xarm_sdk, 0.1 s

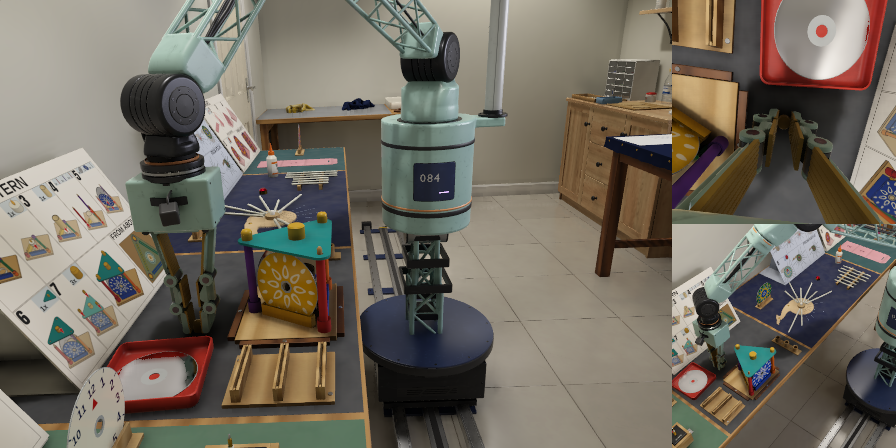R 844 -523 27, 0 0 -100, 0 -100 0, 17. Camera 1536 -278 429, -94 -1 -34, 0 100 -4
arm.set_servo_cartesian([844.2, -523.5, 27.5, 179.8, 0.0, 0.0])
arm.set_gripper_position(82)

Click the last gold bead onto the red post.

arm.set_servo_cartesian([844.6, -523.7, 67.8, 179.7, -0.1, 0.0])
arm.set_gripper_position(0)
